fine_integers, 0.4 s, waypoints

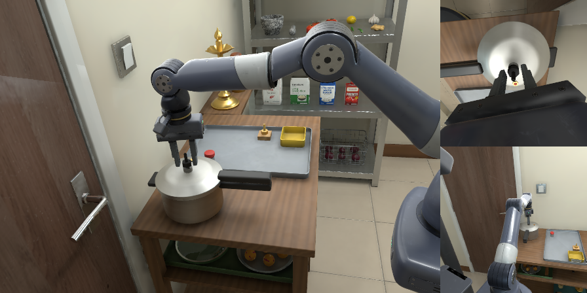R 668 167 999, 0 -1 -100, 88 48 -1, 34. Base. Camera 167 746 1486, 48 -71 -52, -86 -51 -10
66794,16715,99928,-16088,-26980,95,3351,0,0,0

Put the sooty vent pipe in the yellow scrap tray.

66802,16675,99948,-25201,-18807,28,3350,8,-14,3
